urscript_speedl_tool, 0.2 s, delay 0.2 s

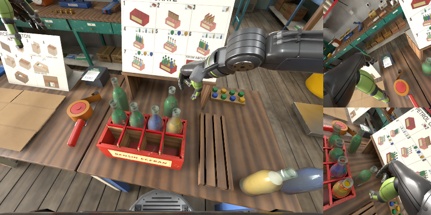R 89 337 335, -1 100 1, -57 -1 82, 25, tips 15 19 125, 15 74 126, 6 44 75, -10 40 66, -21 38 60. L -386 185 424, 0 100 0, 1 0 -100, 96, tips 15 12 123, 21 -106 124, 4 -106 125, -13 -107 122, -28 -104 102. Base. Head 0 52. Camera 601, 0 79 62, 100 0 0

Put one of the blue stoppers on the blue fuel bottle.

speedl(in_tool([-0.220, -0.085, 0.025, 0.01, -0.03, 0.03]), a=5) # right
rq_move(189) # right
set_thumb([0.000, 0.000, 0.000]) # right
set_index([0.000, 0.000, 0.000]) # right
set_middle([0.000, 0.000, 0.000]) # right
set_ring([0.000, 0.005, 0.000]) # right
set_little([-0.001, 0.005, 0.000]) # right
speedl(in_tool([0.002, 0.001, -0.001, 0.00, 0.00, 0.00]), a=5) # left
rq_move(0) # left
set_thumb([0.000, 0.000, 0.000]) # left
set_index([0.000, 0.000, 0.000]) # left
set_middle([0.000, 0.000, 0.000]) # left
set_ring([0.000, 0.000, 0.000]) # left
set_little([0.000, 0.000, 0.000]) # left
set_base([0.000, 0.000, 0.00])
set_head([0.00, 0.00])
